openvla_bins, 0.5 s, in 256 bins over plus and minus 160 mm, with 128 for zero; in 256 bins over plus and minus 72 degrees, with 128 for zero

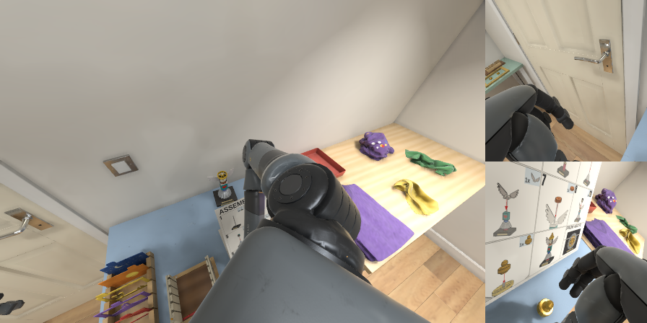R 158 383 636, 6 69 72, 67 -56 49, 44, tips 17 16 123, 26 77 125, 6 77 125, -13 40 67. L -527 313 353, 6 49 87, 100 2 -7, 26, tips 17 -17 123, 26 -75 125, 6 -43 75, -13 -40 66. Base. Head -55 45. Camera 802, 0 -71 -70

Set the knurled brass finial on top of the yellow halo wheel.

139 137 133 128 126 130 117 128 128 128 128 128 128 128 128 128 128 128 128 128 128 128 128 128 128 68 128 128 128 128 128 128 128 128 128 128 128 128 128 128 128 128 128
